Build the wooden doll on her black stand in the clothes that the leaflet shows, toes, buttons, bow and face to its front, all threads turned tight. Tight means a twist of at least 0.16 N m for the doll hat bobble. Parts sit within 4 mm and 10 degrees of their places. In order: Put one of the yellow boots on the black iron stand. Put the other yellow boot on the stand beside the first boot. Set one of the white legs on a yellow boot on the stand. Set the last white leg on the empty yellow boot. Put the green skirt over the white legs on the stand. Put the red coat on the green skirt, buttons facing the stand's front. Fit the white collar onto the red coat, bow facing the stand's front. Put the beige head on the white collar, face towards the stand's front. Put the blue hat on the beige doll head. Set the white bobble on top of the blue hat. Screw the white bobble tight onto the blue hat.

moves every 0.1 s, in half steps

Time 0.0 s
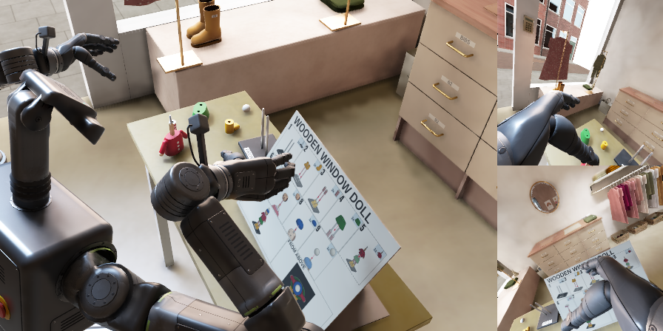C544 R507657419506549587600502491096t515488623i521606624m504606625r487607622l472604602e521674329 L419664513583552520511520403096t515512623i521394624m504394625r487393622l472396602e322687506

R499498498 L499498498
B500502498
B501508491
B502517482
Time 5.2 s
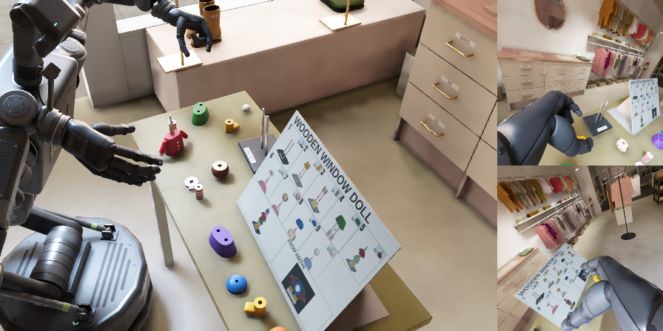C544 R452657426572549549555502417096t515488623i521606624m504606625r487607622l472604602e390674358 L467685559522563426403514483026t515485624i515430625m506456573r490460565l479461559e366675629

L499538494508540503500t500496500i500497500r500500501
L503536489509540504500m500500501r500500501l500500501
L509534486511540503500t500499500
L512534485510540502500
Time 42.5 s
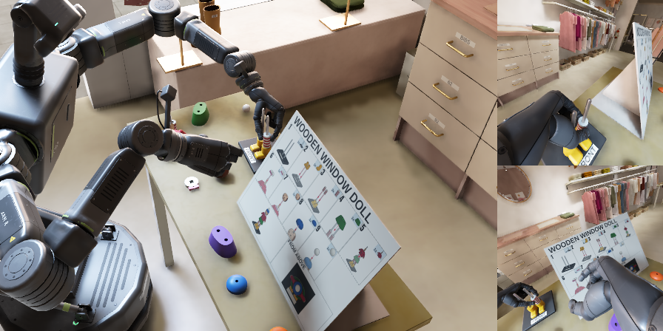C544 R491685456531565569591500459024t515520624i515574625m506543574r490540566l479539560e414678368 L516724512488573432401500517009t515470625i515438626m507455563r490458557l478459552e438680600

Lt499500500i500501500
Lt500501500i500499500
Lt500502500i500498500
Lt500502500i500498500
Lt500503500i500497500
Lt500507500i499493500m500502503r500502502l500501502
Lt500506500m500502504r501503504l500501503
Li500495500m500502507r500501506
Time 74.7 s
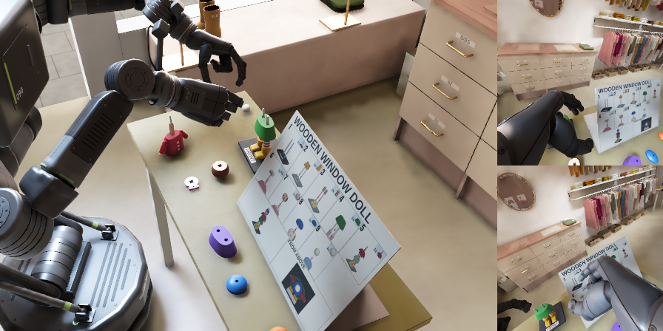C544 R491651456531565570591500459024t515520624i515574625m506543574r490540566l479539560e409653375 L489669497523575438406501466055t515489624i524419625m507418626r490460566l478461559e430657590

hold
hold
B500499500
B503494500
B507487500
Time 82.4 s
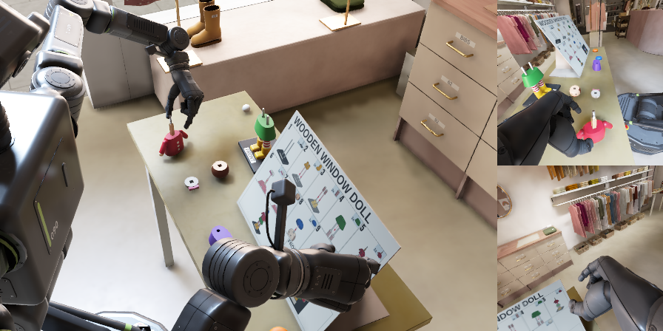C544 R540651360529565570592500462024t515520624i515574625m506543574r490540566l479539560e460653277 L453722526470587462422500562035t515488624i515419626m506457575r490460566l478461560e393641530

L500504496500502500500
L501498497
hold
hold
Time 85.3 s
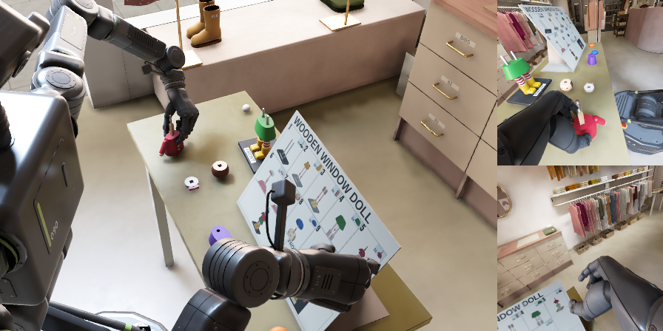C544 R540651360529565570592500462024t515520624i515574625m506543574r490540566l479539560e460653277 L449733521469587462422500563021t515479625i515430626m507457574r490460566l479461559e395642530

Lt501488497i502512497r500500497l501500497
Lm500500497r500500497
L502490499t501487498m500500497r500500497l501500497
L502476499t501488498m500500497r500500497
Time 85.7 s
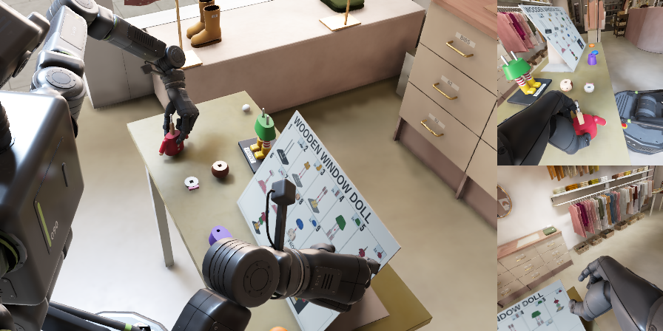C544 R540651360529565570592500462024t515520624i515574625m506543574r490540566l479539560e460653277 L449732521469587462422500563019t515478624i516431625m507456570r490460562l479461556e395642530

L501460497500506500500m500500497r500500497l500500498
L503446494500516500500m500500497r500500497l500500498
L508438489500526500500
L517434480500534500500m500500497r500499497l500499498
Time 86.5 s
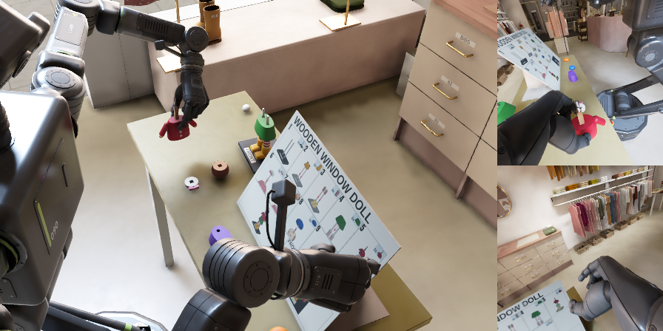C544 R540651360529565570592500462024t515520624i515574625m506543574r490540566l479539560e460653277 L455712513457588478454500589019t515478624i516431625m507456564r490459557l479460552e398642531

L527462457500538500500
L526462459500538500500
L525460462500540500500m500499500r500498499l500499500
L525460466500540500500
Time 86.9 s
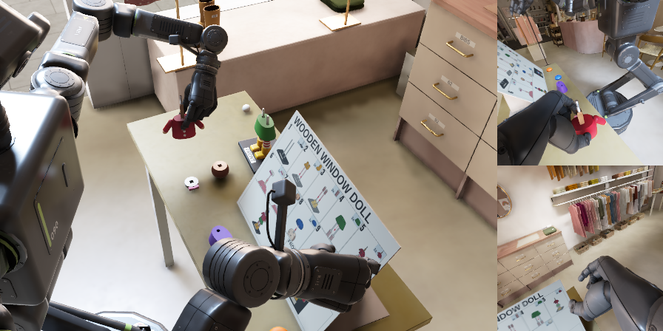C544 R540651360529565570592500462024t515520624i515574625m506543574r490540566l479539560e460653277 L461704505453588490480500598020t516478624i516430625m507455563r490458556l478459551e406645531

L527460470500540500500
L529462474501540502500
L534462478501540502500
L536466483500538500500
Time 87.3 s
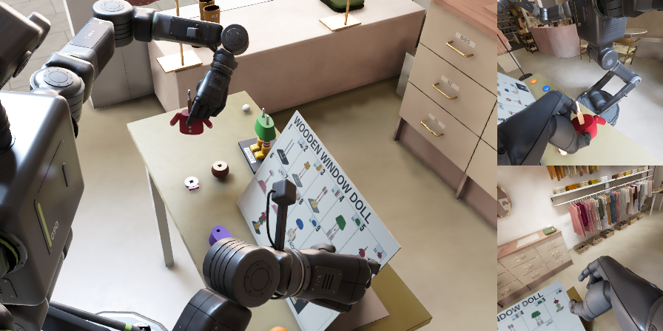C544 R540651360529565570592500462024t515520624i515574625m506543574r490540566l479539560e461653277 L466698502452588503505500600020t516478624i516430625m507455563r490457556l478458551e419649531

L535470489500536500500
L530478493500530500500
L525482496500524500500e548496488
L523484497500524500500e544476488
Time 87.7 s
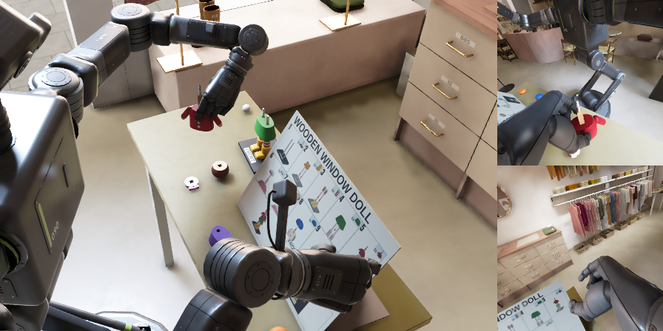C544 R540651360529565570592500462024t515520624i515574625m506543574r490540566l479539560e461654277 L473693501454588514529500596020t516478624i516431625m507455563r490457556l478458551e430651528

L527484500500526500500e551456485
L530484502500528500500e555444480
L533482503500530500500e555440476
Re500498500 L539482505500534500500e561436466
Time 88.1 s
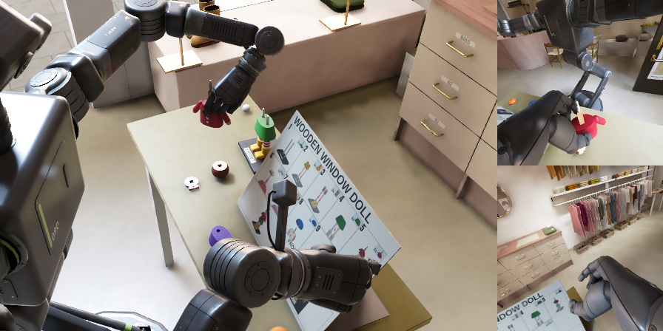C544 R540651360529565570592500462024t515520624i515574625m506543574r490540566l479539560e461654277 L480691502457588522547501588020t516478624i516430625m507455563r490457556l478458551e440640524

L545484508502538499500e565432455
L547484512502540499500e568436449
L548484513502540499500e565442443
L549488515500540500500e562454441
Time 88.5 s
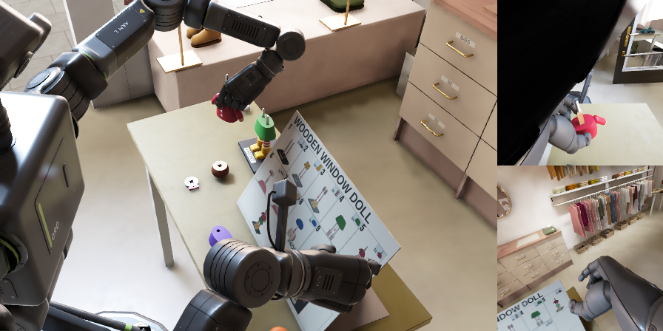C544 R540651360529565570592500462024t515520624i515574625m506543574r490540566l479539560e460653277 L491688505465587534570500572020t516478624i516431625m507455563r490457556l478458551e454628514

L551488516500540500500e562464438
L554490517500540500500e554476440
L558494520502540499500e555484437
L562498524502540499500e554500440
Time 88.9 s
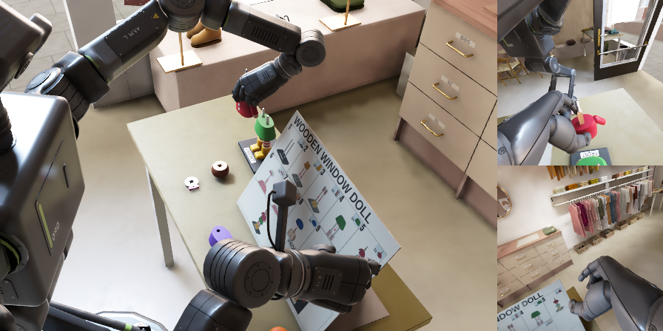C544 R540651360529565570592500462024t515520624i515574625m506543574r490540566l479539560e461653277 L503687510475587542587500550020t516478624i516430625m507455563r490457556l478458551e465622502

L562502524501536497500e546512449
L552510522499528498500e540524459
L539514518500518500500
L523516510
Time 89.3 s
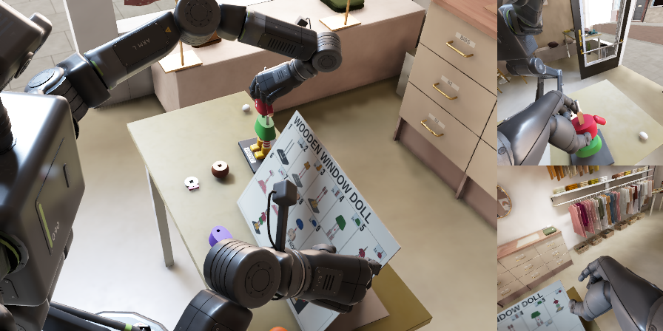C544 R540651360529565570592500462024t515520624i515574625m506543574r490540566l479539560e460653277 L513689514483588545594500535020t516478624i516431625m507455563r490457556l478458551e473626493

L509518504
hold
L497502499
hold
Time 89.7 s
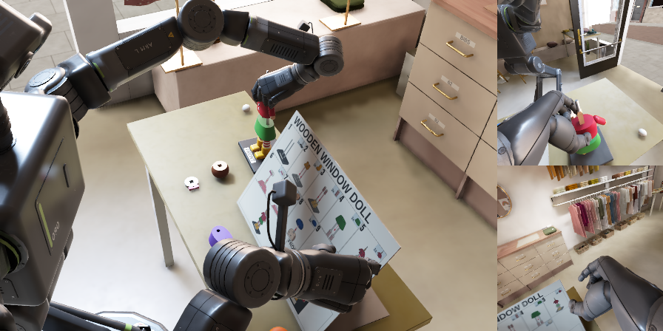C544 R540651360529565570592500462024t515520624i515574625m506543574r490540566l479539560e460653277 L514691514483588545594500534020t516478624i516430625m507455563r490457556l478458551e475629492

hold
L497496499
hold
hold
L496496500
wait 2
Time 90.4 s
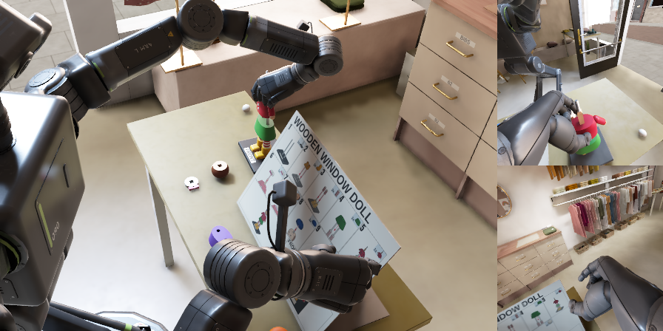C544 R540651360529565570592500462024t515520624i515574625m506543574r490540566l479539560e460653277 L514691514483588545594500534020t516478624i516430625m507455563r490457556l478458551e475628492

hold
L498502501497500499500
L501508502
L500514500497500499500
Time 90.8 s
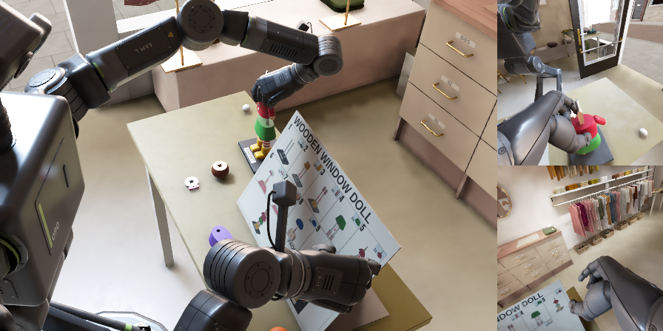C544 R540651359529565570592500462024t515520624i515574625m506543574r490540566l479539560e460653277 L514692515484588544594500534020t516478624i516430625m507455563r490457556l478458551e475629493

L499516498e501522506
L497522499e502526508
L496528500e503532510
L497524499
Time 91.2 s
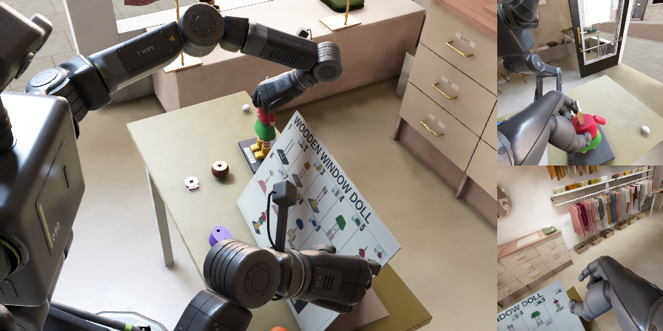C544 R540651360529565570592500462024t515520624i515574625m506543574r490540566l479539560e460653277 L514697515484588544594500534020t516478624i516431625m507455563r490457556l478458551e475634494

L497516499
hold
L497500499
hold
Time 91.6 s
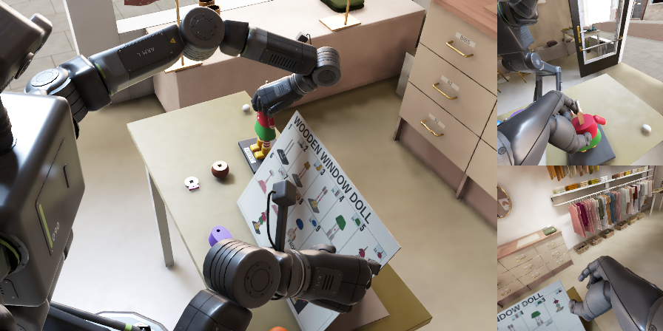C544 R540651360529565570592500462024t515520624i515574625m506543574r490540566l479539560e460653277 L514700515484588544594500534020t516478624i516431625m507455563r490457556l478458551e475636494

L497498499
hold
Lt500494499i500506499
Lt499500500i500501500
Lt500501500i500499500
Lt500501500i500498500
Lt500502500i500498500
Lt500503500i500497500
Lt500507500i500492500m500501504r500502504l501502502
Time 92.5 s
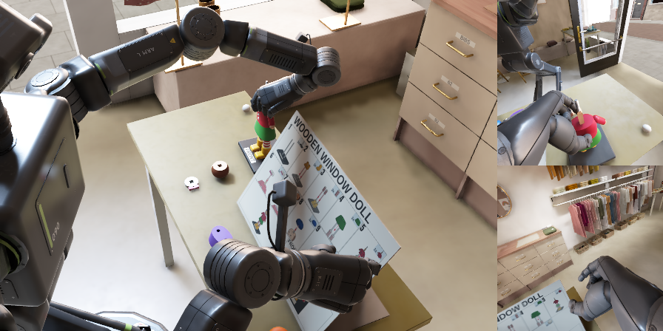C544 R540651360529565570592500462024t515520624i515574625m506543574r490540566l479539560e460653277 L514700515484588544594500534026t516482625i516427626m507455563r490457556l478458551e475636494

Lt500505500i500493500m500502507r500501503l501502503
Lm500502507r500502507l501502506
Lm500500506
Lm500500505r500500504
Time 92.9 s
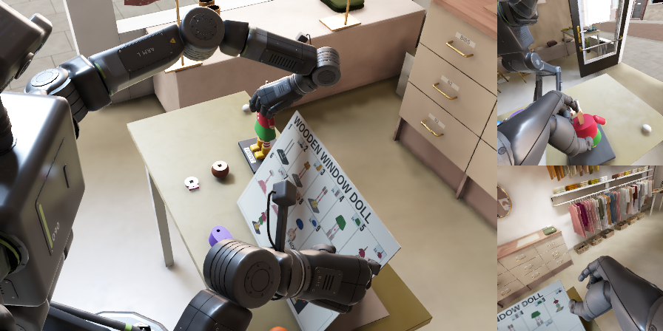C544 R540651360529565570592500462024t515520624i515574625m506543574r490540566l479539560e460653277 L514700515484588544594500534032t516486625i516421626m507457571r490459562l479461557e475636494

Lt499500500r500500502l500500502
Lr500500502l500500502
hold
L500490496
L502480490r500501501
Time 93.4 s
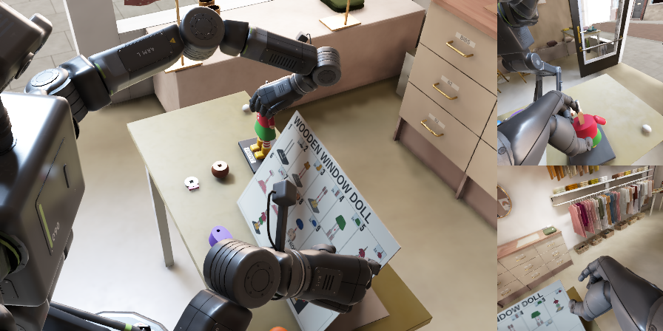C544 R540651360529565570592500462024t515520624i515574625m506543574r490540566l479539560e460653277 L514699514484588544594500534032t515486625i516421626m507457574r490459565l479461559e475635494

L502468483e507480487
L503460476e505466479
L497456463e502456483
L485458449500502500500e492452493
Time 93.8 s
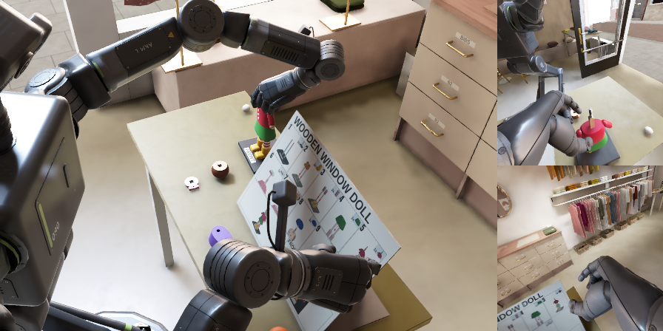C544 R540651359529565570592500462024t515520624i515574625m506543574r490540566l479539560e460653277 L515692509484588544594500534032t515486625i516421626m507457574r490460566l479461559e475629492

L468472433e478460514
L452482421500504500500e471468526
L439504413500504500500
L433518411500504500500
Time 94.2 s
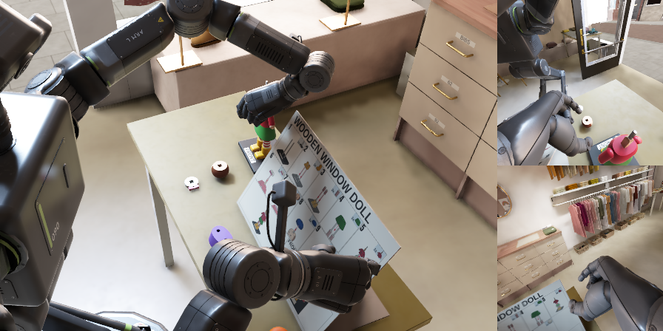C544 R540651359529565570592500462024t515520624i515574625m506543574r490540566l479539560e460653277 L505690493486588545595500531032t515486625i516421626m507457574r490460566l479461559e470622496

L431536416501504502500
L433552424501506502500e499520512
L435566437
L435578453498504501500e504546516
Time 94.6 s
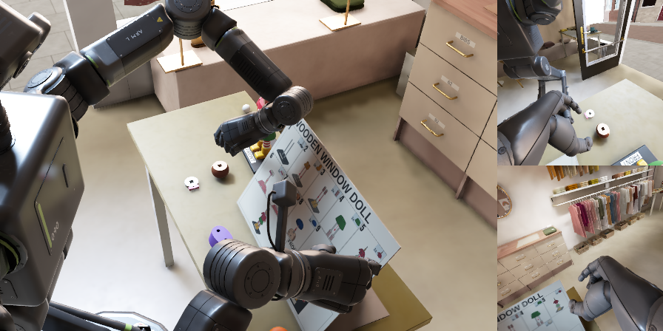C544 R540651359529565570592500462024t515520624i515574625m506543574r490540566l479539560e460653277 L492701478487587547596500528032t515486625i516421626m507457574r490460566l479461559e469624498

L431584468498506501500e498552522
L425584483e492562529
L421578496499504498500e484556533
L417578505500504500500e478562536
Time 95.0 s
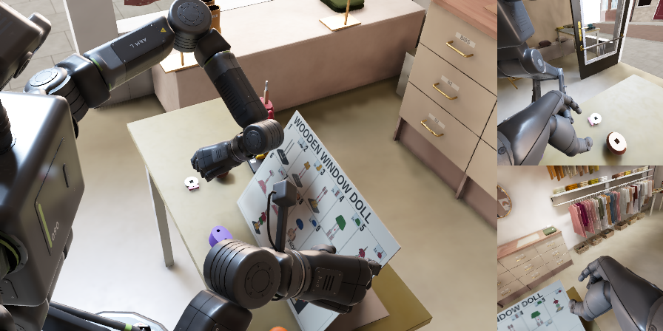C544 R540651359529565570592500462024t515520624i515574625m506543574r490540566l479539560e460653277 L477718475489587547597500524032t515486625i516421626m507457574r490460566l479461559e468635503

L423576513500504500500e474564536
L435574523500504500500e468568537
L454564524e474554527
L473548521e483534516
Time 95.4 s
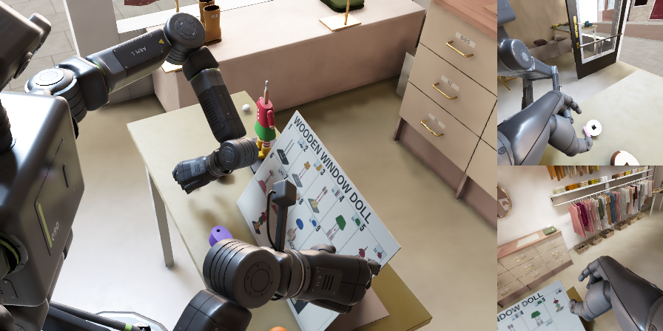C544 R540651359529565570592500462024t515520624i515574625m506543574r490540566l479539560e460653277 L466731479489587548598500522032t515486625i516421626m507457574r490460566l479461559e462648510

L489528513e494514505
L495512507
hold
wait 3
L500498500
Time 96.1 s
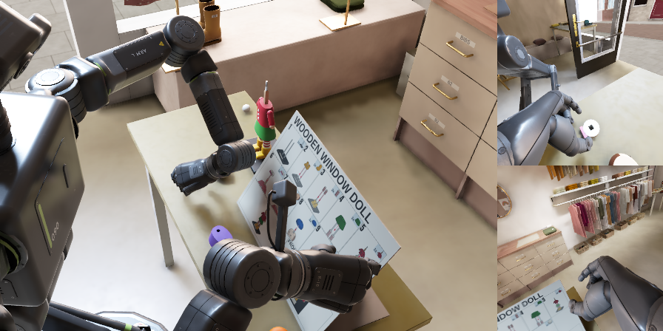C544 R540651359529565570592500462024t515520624i515574625m506543574r490540566l479539560e461653277 L465735481489587548598500522032t515486625i516421626m507457574r490460566l479461559e462650511

hold
hold
L499498498
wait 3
Lt500501500i499499500
Lt500506501i499492501
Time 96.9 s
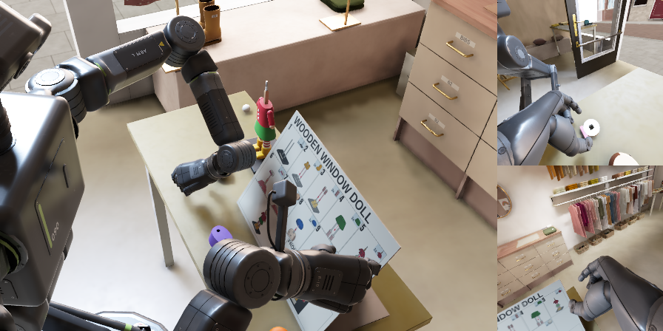C544 R540651359529565570592500462024t515520624i515574625m506543574r490540566l479539560e461653277 L465735481489587548598500522033t515486625i515420626m507457574r490460566l479461559e462650511

Lt500516501i499483500
Lt500522499i500478498
Lt501520497i501482497
hold
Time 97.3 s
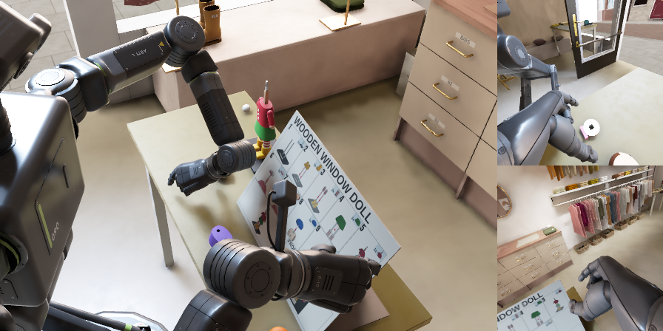C544 R540651359529565570592500462024t515520624i515574625m506543574r490540566l479539560e461653277 L465735481489587548598500522068t515509624i515396624m507457574r490460566l479461559e462650511

hold
Lt500502500
hold
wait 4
L498500501t500490502i500511502
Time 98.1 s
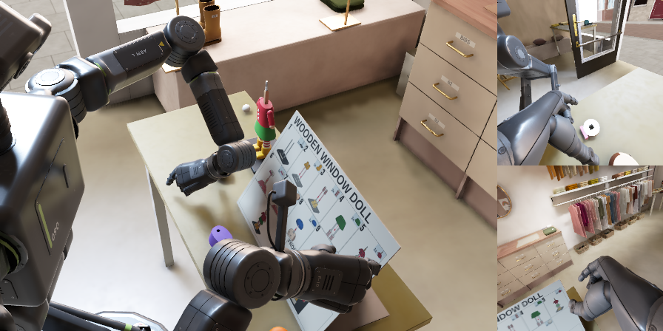C544 R540651359529565570592500462024t515520624i515574625m506543574r490540566l479539560e461653277 L465735481489587548598500522072t515512623i515395624m507457574r490460566l479461559e462650511

L499502503t500484501i500516500
L497506504t500485499i500516497
L497506504t500489495i500512490e492512506
L497508504t500491489i501512484e492516506
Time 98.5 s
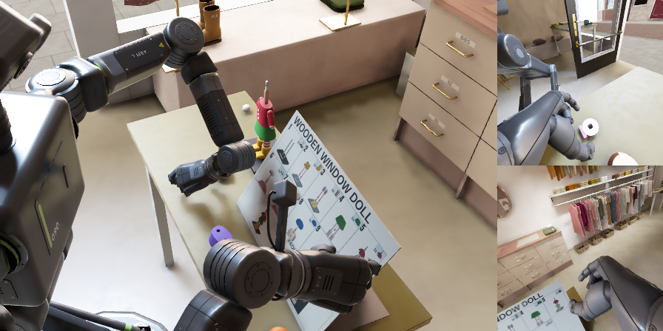C544 R540651359529565570592500462024t515520624i515574625m506543574r490540566l479539560e460653277 L465736481489587547598500522045t515495623i515414621m507457574r490460566l479461559e461651511

L498510505t500489484i500506490e492516506
L497512508t500495491i500503493
L497512508t500496493i500501497
L497514508t500499500i500502499
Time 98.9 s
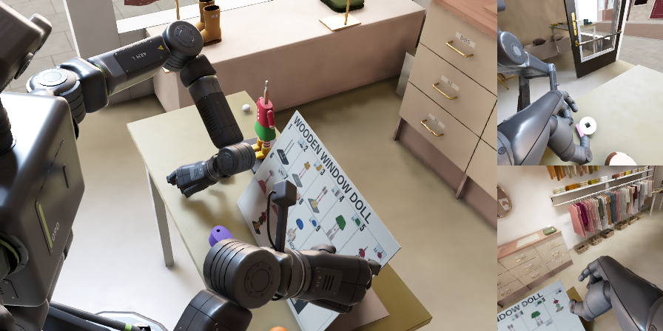C544 R540651359529565570592500462024t515520624i515574625m506543574r490540566l479539560e461653277 L465739483489587547598500522031t516486609i516422609m507457574r490460566l479461559e460654512

L496516509t500499498i500501499
L494518510t500499499
L495518512t500496499i500503499m500500498r500499498l500500499
L498516510t500499499i500499500m499500500r500499500l500500501
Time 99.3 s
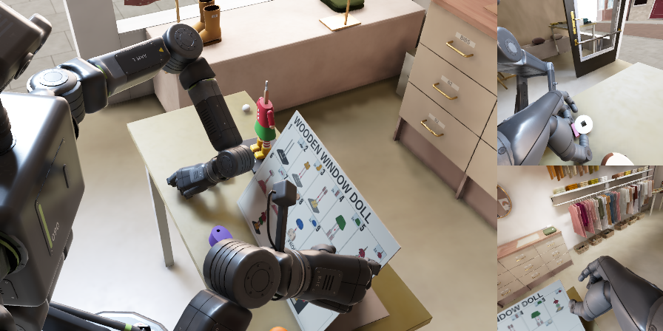C544 R540651359529565570592500462024t515520624i515574625m506543574r490540566l479539560e461653277 L464743485489587548598500522027t516483608i516424608m507457573r490460565l478461559e460655512

L497514508i500499500m500500501r500500501
L497512506l500500501
L497510506
L497506504
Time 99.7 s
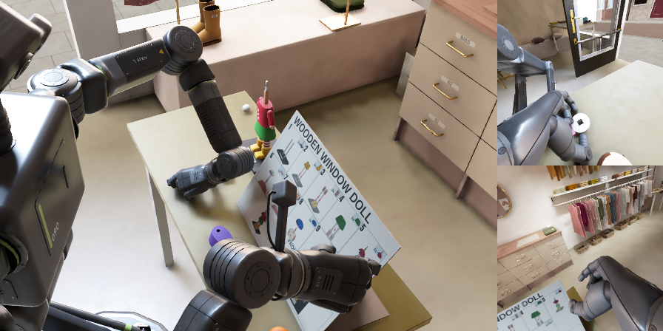C544 R540651359529565570592500462024t515520624i515574625m506543574r490540566l479539560e461653277 L464746486489587548598500522029t516483607i516422608m507457575r490460566l478461560e460656512

Lt500501500
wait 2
Lt500497500i500503500
Lt500495500i500505500
hold
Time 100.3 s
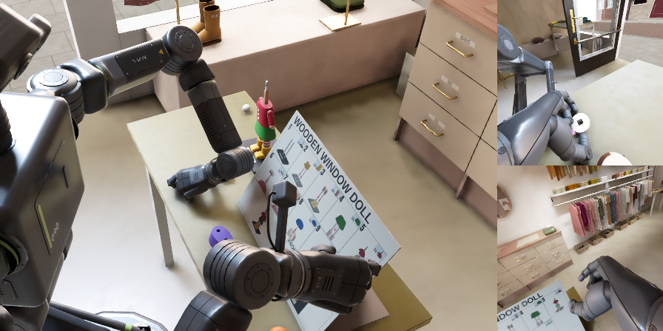C544 R540651359529565570592500462024t515520624i515574625m506543574r490540566l479539560e461653277 L464746486490587548598500521027t516482607i516424607m507457574r490460566l478461560e459657512

Lt500496500i500505501
Li501505500
Lt499502500i500505500
Li500505500
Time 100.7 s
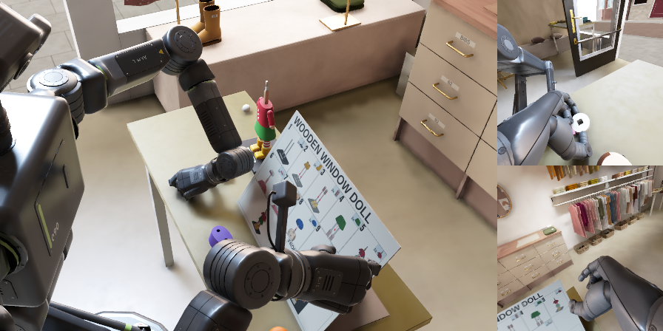C544 R540651359529565570592500462024t515520624i515574625m506543574r490540566l479539560e461653277 L464746486490587547598500522021t517479606i517430608m507457574r490460566l478461560e459657512

Lt499500500i500501500m499500500r500500499l501500499
Lt500496500i501502499m500500497r500500497l501500497
hold
Lt500496499i500504499m500500497r500500497l501500497
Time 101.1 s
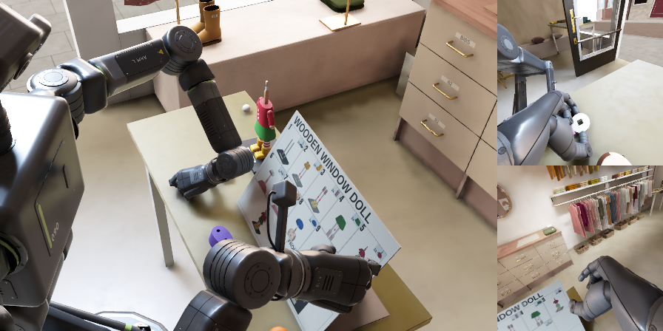C544 R540651359529565570592500462024t515520624i515574625m506543574r490540566l479539560e461653277 L464746486490587547598500522020t517479606i517431607m506457571r490460564l479461558e459657512

Lt499496499m500500497r500500497l501500497
L496500502
L498488501i501505499m500500497r500500497l500500498
L497474499498498501500
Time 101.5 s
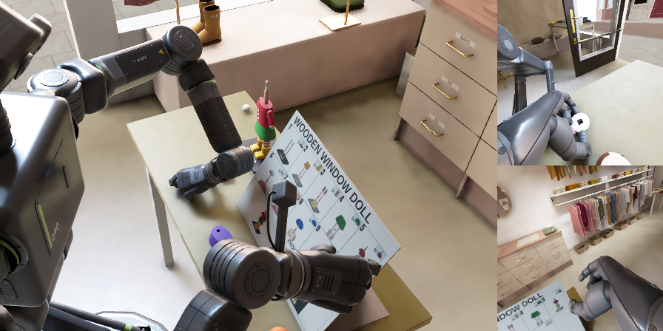C544 R540651359529565570592500462024t515520624i515574625m506543574r490540566l479539560e461653277 L464745487490587548598500522019t517478606i517430608m506457568r490460561l479461555e459656512

L499460498500488500500t500498499m500500497r500499498l500499498
L499456498500474500500t500499500i500504499m500499498l500499499
L496454497500464500500m500499500r499498500l500499500
L493454495500462500500t500499499e471478522
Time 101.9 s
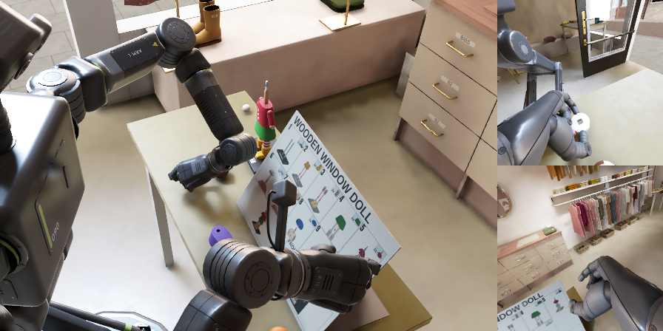C544 R540651359529565570592500462024t515520624i515574625m506543574r490540566l479539560e461653277 L464738486484588546595500533019t517478607i517430608m506456566r490459559l479460553e455653516

L491456491500460500500m500500502l500500501e472480519
L490460489500460500500
L490462489500460500500
L489464488500460500500
